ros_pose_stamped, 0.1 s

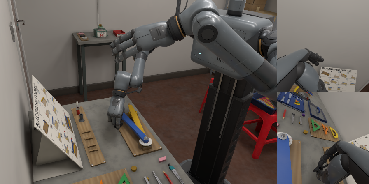R 505 -206 87, 1 -1 -100, 82 58 0, 3, tips 16 32 123, 25 59 124, 6 45 64, -13 42 57. L 612 0 558, -11 -76 -64, -99 12 2, 96, tips 17 13 122, 29 -106 124, 6 -107 125, -18 -107 121. Camera 1057 527 791, -59 -64 -49, -76 65 6
right_pose: {position: {x: 0.5051, y: -0.2056, z: 0.0871}, orientation: {x: 0.460, y: 0.888, z: -0.005, w: 0.006}}
right_gripper: {position: 0.0034}
right_thumb: {thumb_x: 0.0163, thumb_y: 0.0320, thumb_z: 0.1229}
right_index: {index_x: 0.0246, index_y: 0.0592, index_z: 0.1245}
right_middle: {middle_x: 0.0056, middle_y: 0.0446, middle_z: 0.0639}
right_ring: {ring_x: -0.0135, ring_y: 0.0422, ring_z: 0.0569}
left_pose: {position: {x: 0.6119, y: 0.0004, z: 0.5580}, orientation: {x: 0.602, y: -0.675, z: 0.277, w: 0.325}}
left_gripper: {position: 0.0960}
left_thumb: {thumb_x: 0.0168, thumb_y: 0.0126, thumb_z: 0.1220}
left_index: {index_x: 0.0291, index_y: -0.1059, index_z: 0.1235}
left_middle: {middle_x: 0.0056, middle_y: -0.1069, middle_z: 0.1246}
left_ring: {ring_x: -0.0180, ring_y: -0.1070, ring_z: 0.1210}

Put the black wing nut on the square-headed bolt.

right_pose: {position: {x: 0.4810, y: -0.1544, z: 0.0970}, orientation: {x: 0.436, y: 0.900, z: -0.005, w: 0.001}}
right_gripper: {position: 0.0000}
right_thumb: {thumb_x: 0.0178, thumb_y: 0.0423, thumb_z: 0.1202}
right_index: {index_x: 0.0237, index_y: 0.0494, index_z: 0.1209}
right_middle: {middle_x: 0.0056, middle_y: 0.0446, middle_z: 0.0638}
right_ring: {ring_x: -0.0134, ring_y: 0.0422, ring_z: 0.0568}
left_pose: {position: {x: 0.6120, y: 0.0005, z: 0.5580}, orientation: {x: 0.602, y: -0.675, z: 0.277, w: 0.325}}
